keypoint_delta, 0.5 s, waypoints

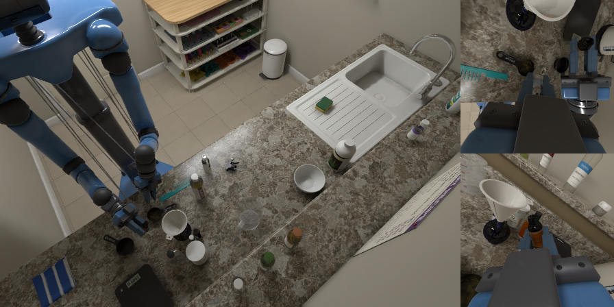R -392 1030 269, 79 24 -56, -32 -62 -72, 23. L -386 1023 403, -11 89 -45, -65 -40 -64, 20. Base. Camera 1215, -4 86 52, 100 4 0

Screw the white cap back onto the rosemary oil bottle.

R535437442496462473489470487 L499426495506471463454480466
